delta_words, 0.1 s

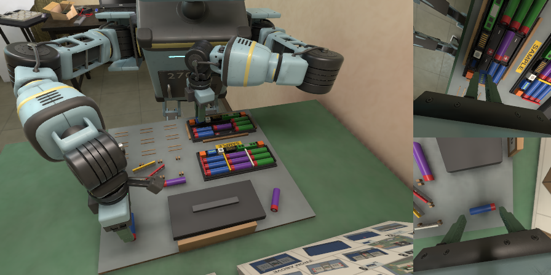R -167 488 222, 0 100 0, 30 0 -95, 75. L -10 478 580, 0 100 -1, 42 -1 -91, 15. Base. Camera 546, 2 71 71, 100 -3 0

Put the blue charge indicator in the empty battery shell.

R right 0 tipaway 0 L down 6 away 25 cw 9 close 2 B500500500
